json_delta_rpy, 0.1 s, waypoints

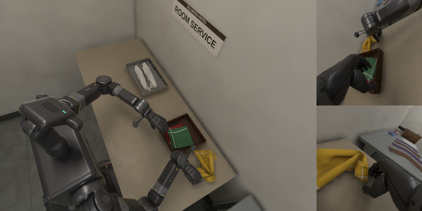R 526 -328 825, 25 -3 -97, 17 -98 7, 37, tips 15 21 124, 21 73 125, 4 74 125, -12 74 122, -28 76 109. L 461 -8 947, 14 -2 -99, -46 88 -8, 45, tips 15 -17 124, 21 -77 126, 4 -77 126, -13 -77 122, -27 -79 109. Base. Camera 152 -336 1875, 37 43 -82, 83 -55 8

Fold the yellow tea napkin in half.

{"right": {"position": {"x": 11.9, "y": 3.9, "z": -1.3}, "rotation": {"roll": 0.4, "pitch": -0.3, "yaw": -2.5}, "grip": 0.40, "thumb": {"thumb_x": 0.1, "thumb_y": -1.3, "thumb_z": -0.2}, "index": {"index_x": -0.8, "index_y": 0.1, "index_z": 0.2}, "middle": {"middle_x": -0.1, "middle_y": 0.4, "middle_z": -0.6}, "ring": {"ring_x": 0.0, "ring_y": -1.0, "ring_z": 0.0}, "little": {"little_x": 0.0, "little_y": -1.0, "little_z": 0.0}}, "left": {"position": {"x": -0.2, "y": -0.8, "z": 0.3}, "thumb": {"thumb_x": 0.1, "thumb_y": 0.3, "thumb_z": 0.0}, "index": {"index_x": -0.1, "index_y": 0.6, "index_z": 0.0}, "middle": {"middle_x": 0.1, "middle_y": 1.4, "middle_z": -0.1}, "ring": {"ring_x": 0.0, "ring_y": 0.6, "ring_z": 0.0}, "little": {"little_x": -0.1, "little_y": -0.2, "little_z": 0.0}}, "base": {"forward": -0.5, "left": -0.4, "turn_left": 0.0}}
